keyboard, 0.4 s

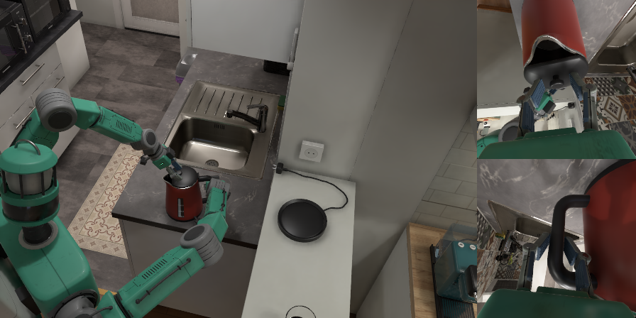R -29 1350 1153, -9 71 70, -99 0 -13, 24. L -166 1257 1134, 53 85 6, -12 0 99, 45. Base. Camera 1480, 4 72 70, 100 -5 0

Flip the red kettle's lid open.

R> x23 L> x40
